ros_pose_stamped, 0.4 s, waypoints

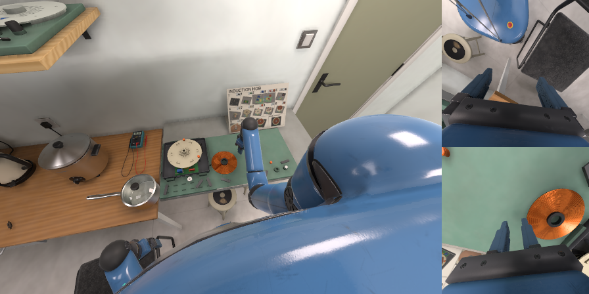R 469 -364 891, 4 1 -100, -23 97 0, 28. L 221 248 861, 0 0 -100, -20 98 0, 94. Base. Camera 94 -33 1620, 51 -26 -82, -45 -89 0
right_pose: {position: {x: 0.4690, y: -0.3639, z: 0.8912}, orientation: {x: -0.116, y: 0.993, z: 0.004, w: 0.022}}
right_gripper: {position: 0.0276}
left_pose: {position: {x: 0.2207, y: 0.2480, z: 0.8610}, orientation: {x: 0.100, y: -0.995, z: 0.001, w: 0.001}}
left_gripper: {position: 0.0940}
base: {forward: 0.0000, left: 0.0000, turn_left: 0.000}

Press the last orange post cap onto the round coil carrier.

right_pose: {position: {x: 0.3717, y: -0.4755, z: 0.8818}, orientation: {x: -0.117, y: 0.993, z: 0.002, w: 0.005}}
base: {forward: -0.0002, left: 0.0000, turn_left: 0.000}
